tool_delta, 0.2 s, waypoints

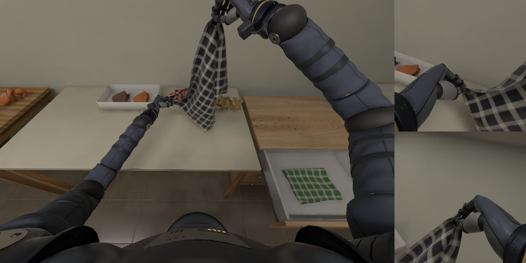R 63 107 545, -49 55 68, -32 -84 44, 0, tips 16 47 121, 20 59 126, 4 55 124, -13 52 122, -28 54 109. L -135 471 576, 76 39 52, 43 30 -85, 0, tips 15 -47 123, 22 -53 126, 4 -45 124, -13 -47 121, -28 -49 109. Base. Head 0 52. Camera 1470, 0 79 62, 100 0 0

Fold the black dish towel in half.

R495493507501502499500t504528483i500477490m501492496r500500500l500500500 L497481475503491510500t505465478i497525487m501509495r500500500l500500500 B500500500 E500500
